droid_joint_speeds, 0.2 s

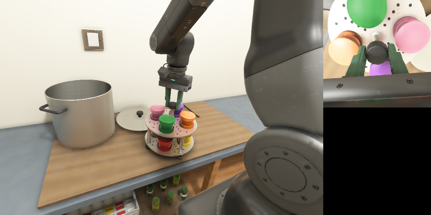R joints -6 28 104 0 48 -118, 456 -25 196, 0 -1 -100, 83 56 0, 34. Torso joints 515. Base. Camera 9 272 451, 78 -43 -45, -46 -89 7

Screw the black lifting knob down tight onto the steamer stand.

[0.01, 0.00, -0.01, 0.01, 0.01, 2.07, 0.81, 0.000, 0.000, 0.000, 0.00]
